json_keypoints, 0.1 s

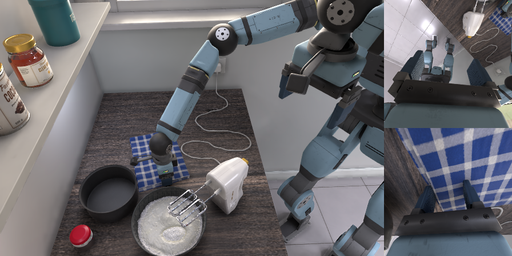R 719 -413 15, -1 -2 -100, -36 -93 2, 60. L 588 -43 530, 0 0 -100, 0 -100 0, 94. Camera 982 140 842, -41 -59 -70, -81 59 -2
{"right": {"points": [719.9, -410.3, 135.3, 733.5, -375.3, 14.5, 704.9, -449.9, 16.1]}, "left": {"points": [588.0, -42.6, 650.2, 588.1, -99.6, 530.2, 588.1, 14.4, 530.2]}}

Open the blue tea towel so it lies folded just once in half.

{"right": {"points": [720.7, -406.8, 134.6, 734.5, -371.4, 14.0, 705.9, -446.1, 15.3]}, "left": {"points": [588.2, -43.0, 650.0, 588.2, -100.0, 530.0, 588.2, 14.0, 530.0]}}
